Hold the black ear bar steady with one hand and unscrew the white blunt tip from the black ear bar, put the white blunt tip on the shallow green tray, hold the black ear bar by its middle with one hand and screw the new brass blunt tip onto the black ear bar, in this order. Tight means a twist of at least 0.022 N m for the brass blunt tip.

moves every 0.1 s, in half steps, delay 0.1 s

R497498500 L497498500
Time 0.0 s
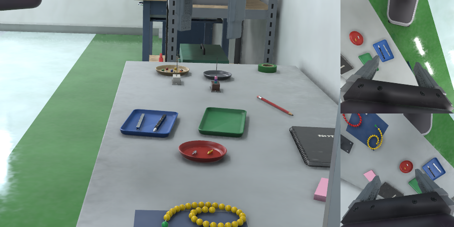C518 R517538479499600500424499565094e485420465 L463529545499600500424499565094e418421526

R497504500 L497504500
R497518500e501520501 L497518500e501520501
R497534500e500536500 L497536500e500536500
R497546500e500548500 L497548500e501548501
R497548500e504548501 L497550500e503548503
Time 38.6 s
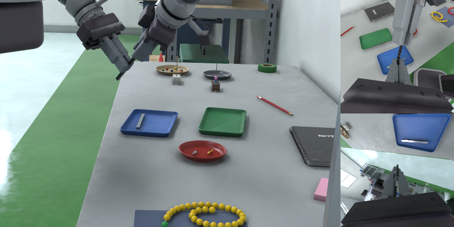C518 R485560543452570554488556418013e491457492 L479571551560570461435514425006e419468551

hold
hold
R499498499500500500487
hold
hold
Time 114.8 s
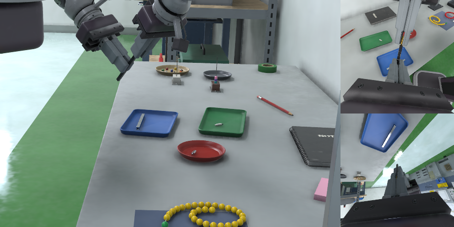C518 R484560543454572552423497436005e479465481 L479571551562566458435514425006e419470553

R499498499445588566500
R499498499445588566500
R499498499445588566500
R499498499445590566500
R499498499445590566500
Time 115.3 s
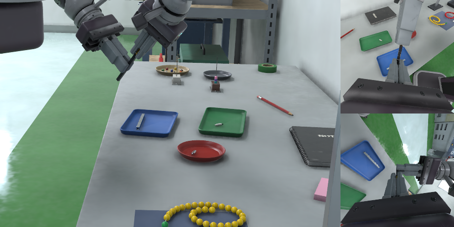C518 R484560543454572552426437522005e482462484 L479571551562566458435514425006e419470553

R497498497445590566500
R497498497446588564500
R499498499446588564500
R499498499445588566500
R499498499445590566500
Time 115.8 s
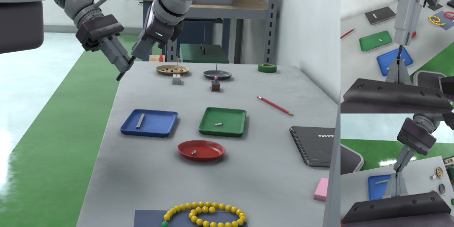C518 R484560543455572552521452585005e484459487 L479571551562566458435514425006e419470553

R499498499446588564500
R499498499445588566500
R499498499445590566500
R499498499445590566500
R499498499446590564500
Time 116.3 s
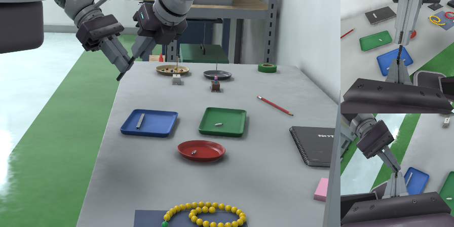C518 R484560543454572552587524543005e487458489 L479571551562566458435514425006e419470553

R499498499444588563500
R499498499443588564500
R499498499445590566500
R499498499446590564500
R499498499445590566500
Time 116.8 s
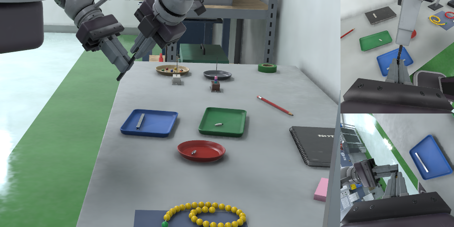C518 R484560543454572553555569454005e489456491 L479571551562566458435514425006e419470553

R499498499443588564500
R499498499443588564500
R499498499456570549500
R499498499477536525500
hold
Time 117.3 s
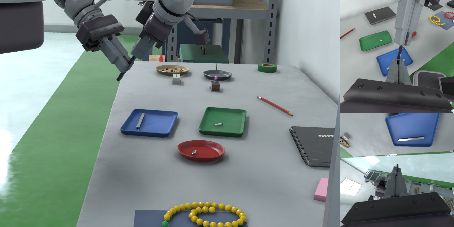C518 R484560543454572552473545415005e490455492 L479571551562566458435514425006e419470553

hold
hold
R499498499501500499510
R499498499500500500508
hold
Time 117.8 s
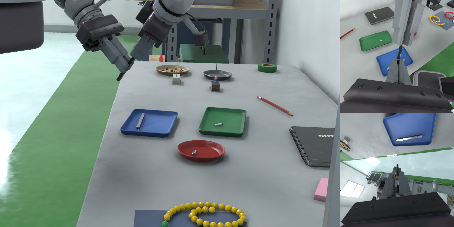C518 R484560543455572552471544415015e490455492 L479571551562566458435514425006e419470553

hold
R499498499513480485500
R499498499534446461500
R497498497550422443500
R497498497556412437500
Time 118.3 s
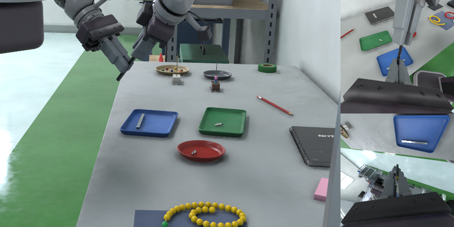C518 R484560543454572552501559419013e490455492 L479571551562566458435514425006e419470553

R499498499555412434500
R499498499557410433500
R497498500555410434500
R499498499557412436500
R499498499557412436500
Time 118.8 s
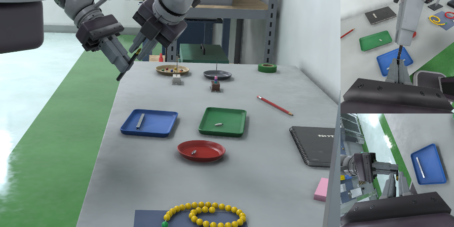C518 R484560543454572552580559489013e488456491 L479571551562566458435514425006e419470553

R499498499555412434500
R499498499555410434500
R497498497555410434500
R499498499557410436500
R499498499555410434500
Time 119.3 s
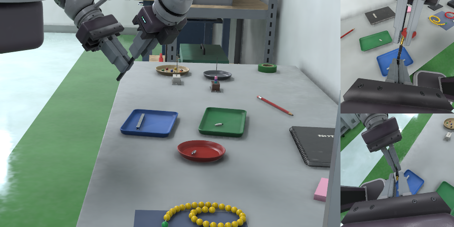C518 R484560543454572552570493571013e486458489 L479571551562566458435514425006e419470553

R499500499555410434500
R499498499554412436500
R497498497555412434500
R499498499557412436500
R499498499555410434500
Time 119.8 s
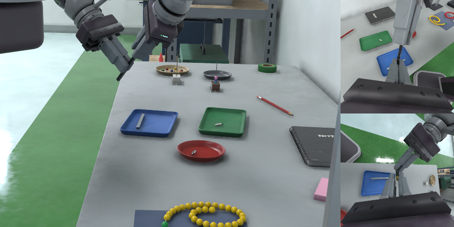C518 R484560543455572553481435573013e484460486 L479571551562566458435514425006e419470553

R499498499554412436500
R497498500555410434500
R499498499555410434500
R499498499555412434500
R499498499555412434500
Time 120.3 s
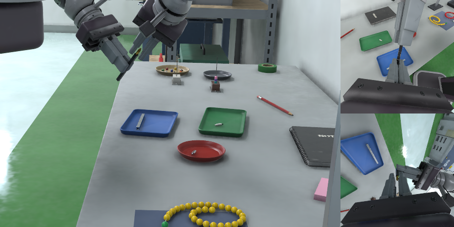C518 R484560543454572552414450493013e481463484 L479571551562566458435514425006e419470553

R497498497555412434500
R497498497555410434500
R499498499544430448500
R499500499523464475500
R499498499
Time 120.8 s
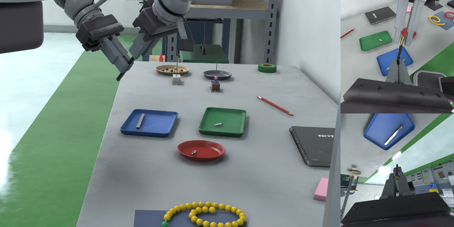C518 R484560543454572552434512426013e478466481 L479571551562566458435514425006e419470553

hold
hold
R499498499500502500487
hold
hold
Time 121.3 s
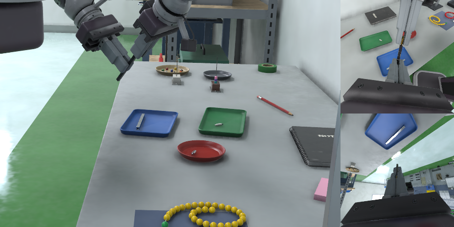C518 R484560543454572552435513425005e478466481 L479571551562566458435514425006e419470553

hold
R499498499488518513500
R499498499467552537500
R497498500450578557500
R497498500446588564500
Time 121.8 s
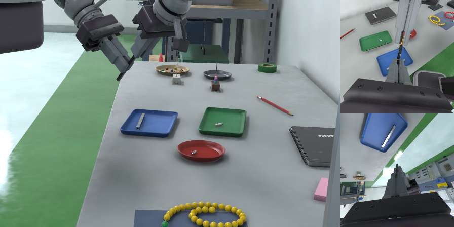C518 R484560543454572552419490443005e479465481 L479571551562566458435514425006e419470553

R499498499446588564500
R499500499445590566500
R499498499445588566500
R499498499445590566500
R499498499446588564500
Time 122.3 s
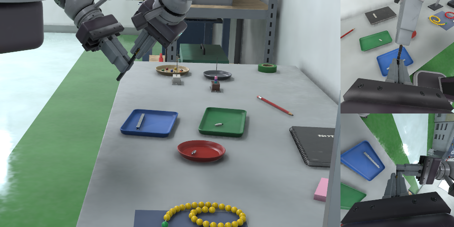C518 R484560543454572552426437523005e482462484 L479571551562566458435514425006e419470553

R499498499446588564500
R499498499445588566500
R499498499445590566500
R499498499445590566500
R499498499446588564500
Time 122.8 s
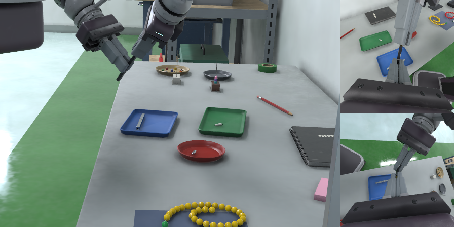C518 R484560543454572552512447584005e485459487 L479571551562566458435514425006e419470553

R499498499445588566500
R499498499445590566500
R497498500446590564500
R499498499444588563500
R497498497445588566500
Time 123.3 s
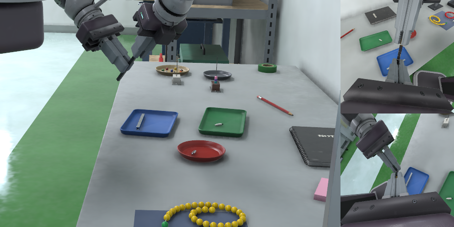C518 R484560543454572553587523543005e487457489 L479571551562566458435514425006e419470553

R499498499445590566500
R499498499445590566500
R499498499443588564500
R499498499444588563500
R497498500443590564500
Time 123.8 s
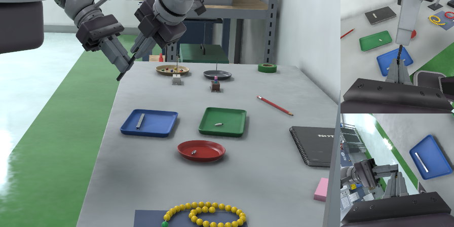C518 R484560543454572552563568462005e489456491 L479571551562566458435514425006e419470553

R499498499446590564500
R499498499445590566500
R499498499456570552500
R499498499477534525500
hold
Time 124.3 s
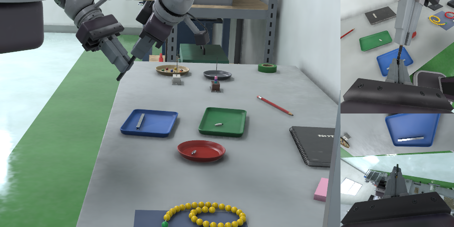C518 R484560543454572552473545415005e490455492 L479571551562566458435514425006e419470553

hold
hold
R499498499500500500510
R499498499500500500508
hold
hold
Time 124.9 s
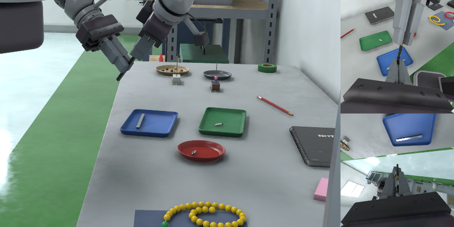C518 R484560543454572552471544415013e490455492 L479571551562566458435514425006e419470553

R499498499513482485500
R499498499534448461500
R499498499549422442500
R497498497554412436500
R496500499555410434500
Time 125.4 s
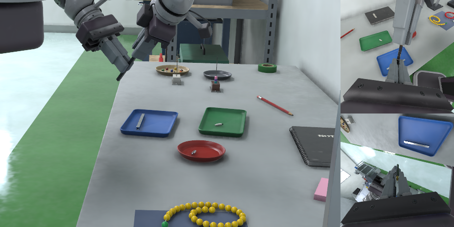C518 R484560543454572553501559420013e489455492 L479571551562566458435514425006e419470553

R499498499557410436500
R499498499557412436500
R499498499555412434500
R497498497555412434500
R499498499555410434500
